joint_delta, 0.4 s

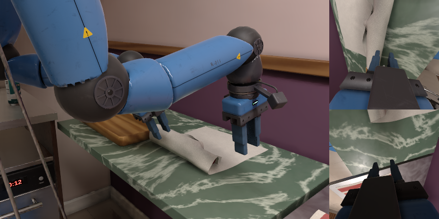R joints -18 11 93 0 -92 -89, 524 -71 131, 19 6 -98, 93 29 20, 34. L joints -15 -18 112 -14 -73 -56, 408 180 88, 42 13 -90, -86 -27 -44, 26. Torso joints 845. Base. Camera 136 -569 388, 34 90 -28, 94 -35 1

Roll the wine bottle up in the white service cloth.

R499501498499500501500 L501502474499523504500 B500500500
